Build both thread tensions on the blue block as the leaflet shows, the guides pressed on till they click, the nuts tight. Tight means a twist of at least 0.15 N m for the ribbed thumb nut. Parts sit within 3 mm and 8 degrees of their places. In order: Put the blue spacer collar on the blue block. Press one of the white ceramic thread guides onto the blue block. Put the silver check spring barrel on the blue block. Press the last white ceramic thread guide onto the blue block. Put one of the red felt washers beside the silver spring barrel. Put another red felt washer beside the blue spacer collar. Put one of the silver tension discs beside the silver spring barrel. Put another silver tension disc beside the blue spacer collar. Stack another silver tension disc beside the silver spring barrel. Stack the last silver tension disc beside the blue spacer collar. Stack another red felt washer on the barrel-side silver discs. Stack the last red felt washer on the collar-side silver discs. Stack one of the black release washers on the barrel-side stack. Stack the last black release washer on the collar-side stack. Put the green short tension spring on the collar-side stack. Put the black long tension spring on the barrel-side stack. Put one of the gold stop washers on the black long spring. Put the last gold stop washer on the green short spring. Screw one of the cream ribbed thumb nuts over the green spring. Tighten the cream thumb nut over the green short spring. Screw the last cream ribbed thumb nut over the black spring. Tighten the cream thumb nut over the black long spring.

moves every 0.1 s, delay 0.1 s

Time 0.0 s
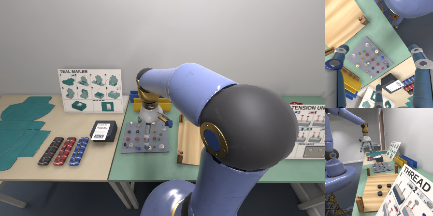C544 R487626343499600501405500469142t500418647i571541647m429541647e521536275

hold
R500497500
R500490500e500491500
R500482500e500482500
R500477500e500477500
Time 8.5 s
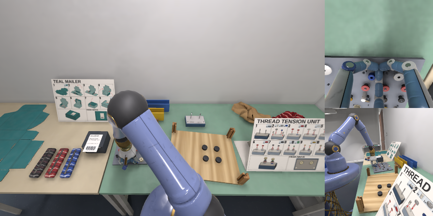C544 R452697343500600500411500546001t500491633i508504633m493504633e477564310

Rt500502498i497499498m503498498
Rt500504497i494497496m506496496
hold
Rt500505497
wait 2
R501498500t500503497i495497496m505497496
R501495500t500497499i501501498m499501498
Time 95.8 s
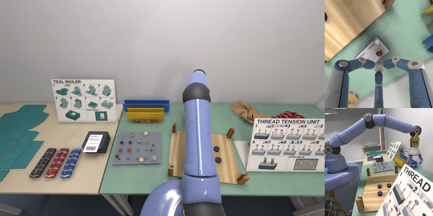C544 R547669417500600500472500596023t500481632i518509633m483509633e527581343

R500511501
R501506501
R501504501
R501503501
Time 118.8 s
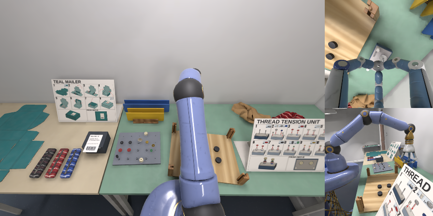C544 R543663413504600499509501600023t500479633i517510632m484509632e519573338

R512510514501499502500
R504510505501499502500
R500507501i497497498m503499499
Rt500502498i498497498m502499499
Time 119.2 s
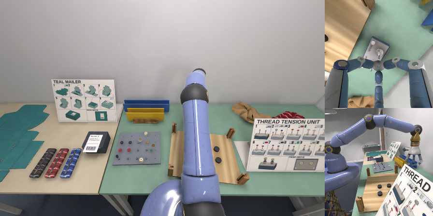C544 R548667418501600499507501600023t500479633i517510632m485509632e526582343

R500500500501500500500
hold
hold
hold
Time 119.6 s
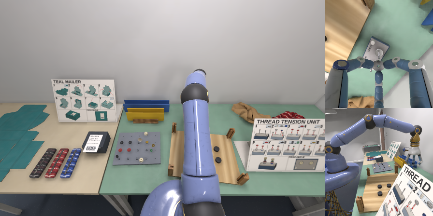C544 R548667418500600500507500600023t500479632i518510632m485509633e526582343

R500500500
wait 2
R499512499
R498522499
R498521499
R500512500
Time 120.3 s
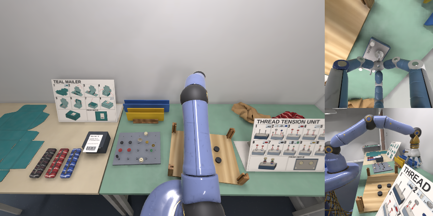C544 R548671418500600500507500600023t500479632i518510632m485509633e526583344

R501506501
R502504501
R501503501
R501502500m501499499
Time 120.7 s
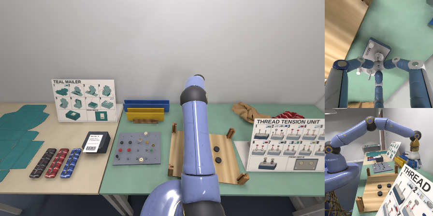C544 R548676418500600500507500600023t500479632i518510632m485509633e526585345

hold
hold
hold
R500506500
R500513500
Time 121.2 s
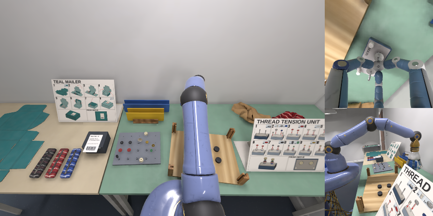C544 R548677418500600500507500600023t500479632i517510632m485509632e526586345

R500518500
R500517499
R500514499
R500510499t500502499i498498499m500499500
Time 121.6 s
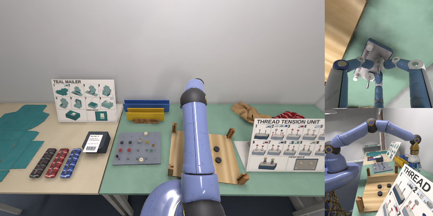C544 R548683418500600500507500600023t500479632i517510632m485509632e526589346

R500505500t500501500i499499500
Rt500499500i501500500m499500500
Rt500498500i501501500m499501500
Rt500497500i502501500m498502500
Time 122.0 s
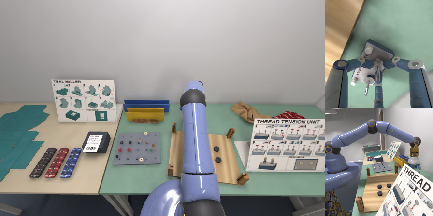C544 R548686418500600500507500600024t500479632i518510632m484508633e527590347

Rt500494500i505503500m493505500
Rt500496500
hold
hold
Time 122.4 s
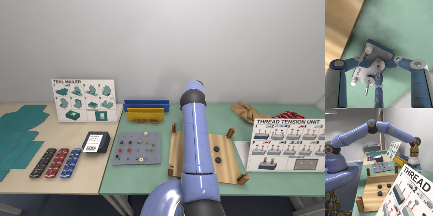C544 R548686418500600500507500600035t500473632i522512632m479512633e527590347

hold
hold
Ri500501501
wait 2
R500487500
R498474500e495488495
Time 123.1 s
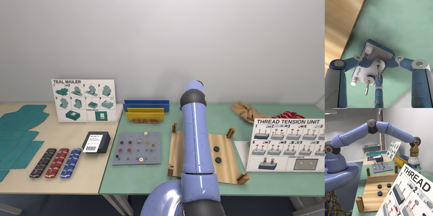C544 R548685418500600500507500600038t500473632i523514633m477513633e527590347

R489463498
R477462497499498500500
R463470493498494501500
R453482490498489503500
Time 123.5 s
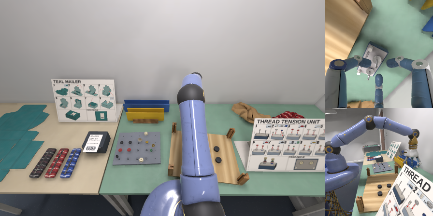C544 R542671417500600500505500600038t500473632i523514633m477513633e523583344

R448492487498486504500
R447498485497485504500
R448502483497485503500
R448505481497485503500
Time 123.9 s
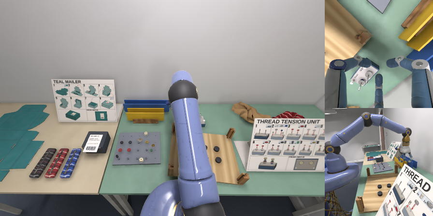C544 R520668411496600496485503599038t500473632i523514633m477513633e515576339

R450507479497485504500
R451509478497485504500
R452511476497485504500
R453512474497485504500e481498493
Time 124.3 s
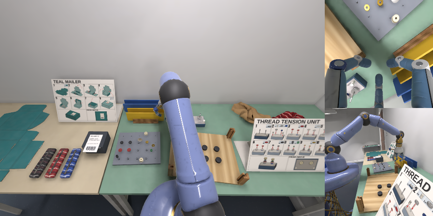C544 R499671402492599492464505593038t500473632i523514633m477513633e507573335

R454514473497485504500
R455515472497485504500
R457516471497485504500
R459517470497486504500
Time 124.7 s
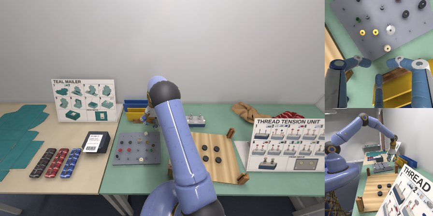C544 R479677391490598486444506583038t500473632i523514633m477513633e500572333

R463519470497486504500
R468519472498486504500
R478517479498487503500
R487513487498490502500
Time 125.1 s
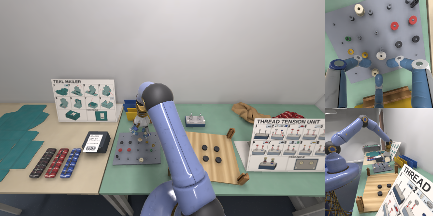C544 R464685379488597480428505569038t500473632i523514633m477513633e494573331

R494507494
R498503498500498501500
hold
hold
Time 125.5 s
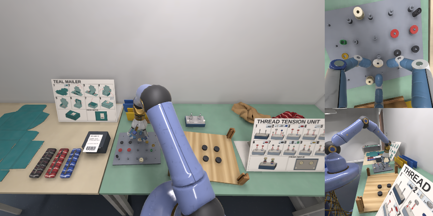C544 R462688376488597478423505564038t500473632i523514633m477513633e493575332

hold
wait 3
R500508501
R501515501
R501517501
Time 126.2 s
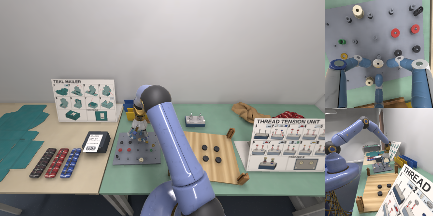C544 R462689377488597478423505564038t500473632i523514633m477513633e493576333

R501514501
R500510500500500500500
R500507500
hold
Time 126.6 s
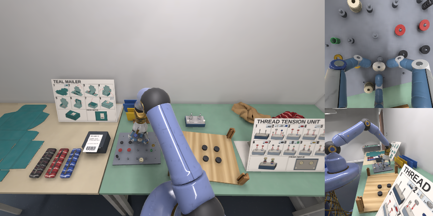C544 R462695377488597478423505564038t500473632i523514633m477513632e492580335

hold
Rt500503500i497498499m501499501
Rt500505500i496497499m503498501
Ri496497500
Rt500504500i496497500m503498501
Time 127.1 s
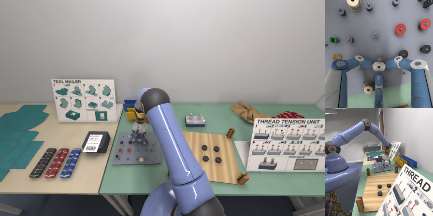C544 R462696377488597478423505564031t500477632i520512632m480512631e492580335

Rt500503500i496498500m503498501
Rt500503500i496498500m503498501
Rt500503500i496498500m503498501
Rt500500499i499499499m501500500
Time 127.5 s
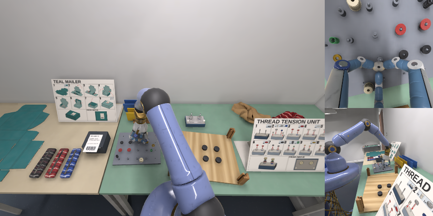C544 R462696377488597478423505564024t500480633i517510633m483510632e492580335

Rt500502498i496498497m503498498
Ri495497496m504498497
hold
hold
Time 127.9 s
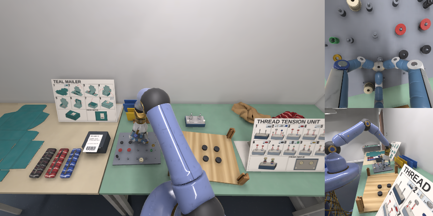C544 R462696377488597478423505564023t500480632i517509632m483510632e492580335

R500497500
R500491500
R502484501
R506478502500501500500
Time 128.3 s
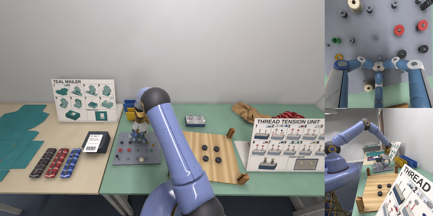C544 R462693377488597478423505564023t500479632i517509632m483510632e493579335

R517472507501505499500
R530469512501509498500
R540469516501511497500
R545472518502511497500
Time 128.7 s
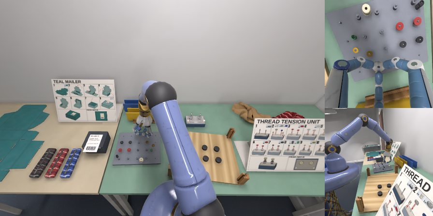C544 R471682381488597481429505570023t500479632i517509632m483510632e497572332

R548475519502511497500
R550478520502511497500e516492499
R550481520501511497500
R550483520501511497500
